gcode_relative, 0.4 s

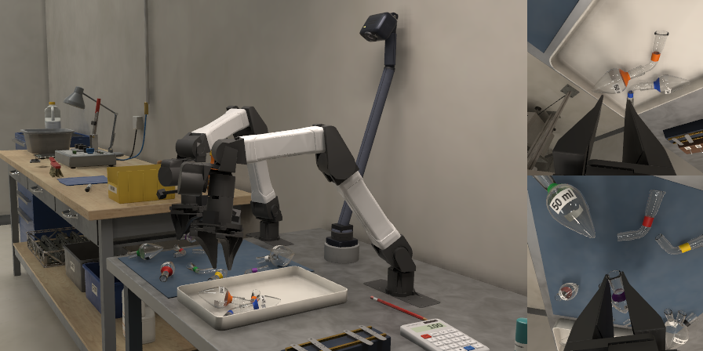R 414 -200 928, 2 12 -99, -91 -41 -7, 18. L 475 169 949, 20 17 -96, -60 80 1, 33. Camera 1057 1299 1331, -51 -85 -14, -85 52 1

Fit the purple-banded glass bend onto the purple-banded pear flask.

T1 G91 G1 X-48.5 Y-4.2 Z64.9 A7.3 B-4.5 C-28.1 S14.5
T2 G91 G1 X-65.2 Y-87.4 Z13.6 A-3.3 B7.1 C-21.2 S33.1
